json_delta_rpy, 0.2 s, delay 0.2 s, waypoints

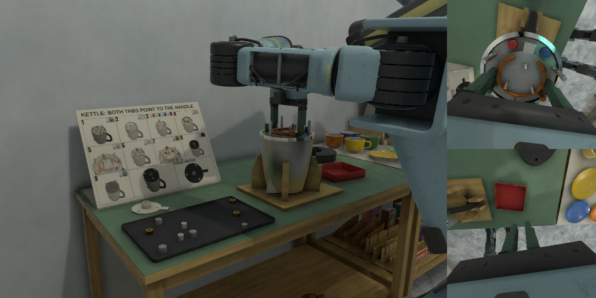R 393 -329 297, -1 0 -100, 1 -100 0, 16. L 453 1 206, -1 0 -100, -99 16 1, 99. Base. Camera -159 874 395, 69 -68 -23, -70 -71 0

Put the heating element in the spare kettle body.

{"right": {"position": {"x": 0.1, "y": -0.1, "z": -0.2}}, "left": {"position": {"x": -0.1, "y": 0.0, "z": -0.3}, "rotation": {"roll": 0.0, "pitch": 0.0, "yaw": -0.5}, "grip": 0.94}, "base": {"forward": -0.4, "left": 0.3, "turn_left": 0.0}}
